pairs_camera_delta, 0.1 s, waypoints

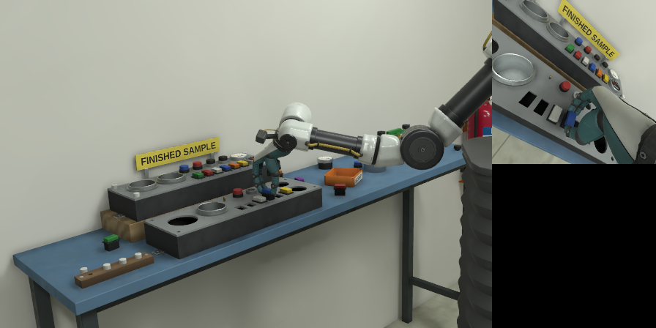R 59 66 1542, 6 97 24, -64 -15 76, 27, tips 15 26 124, 24 67 126, 6 68 125, -10 43 56, -22 42 51. Base. Camera 535, -6 -97 -24

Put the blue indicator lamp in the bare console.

position x=+1 y=+6 z=+1 rotation rx=+0.1 ry=-0.1 rz=+0.1 grip=-14 thumb thumb_x=+2 thumb_y=+22 thumb_z=-6 index index_x=-2 index_y=-12 index_z=-3 middle middle_x=+0 middle_y=-10 middle_z=-4 ring ring_x=+0 ring_y=+0 ring_z=+0 little little_x=+1 little_y=+0 little_z=+1 | base forward=+0 left=+0 turn_left=+0.0
